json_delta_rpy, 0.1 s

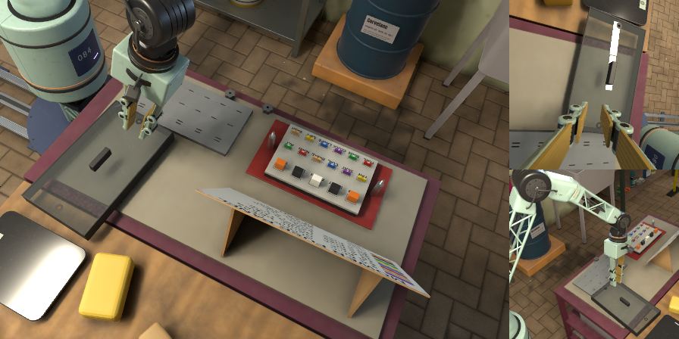R 584 -294 973, -24 -11 -96, -97 0 24, 30. Base. Camera 1022 -716 1800, -16 47 -87, 89 44 8

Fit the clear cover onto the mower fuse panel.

{"arm": {"position": {"x": -8.9, "y": -18.0, "z": 0.1}, "rotation": {"roll": 1.5, "pitch": -2.5, "yaw": -0.8}}}
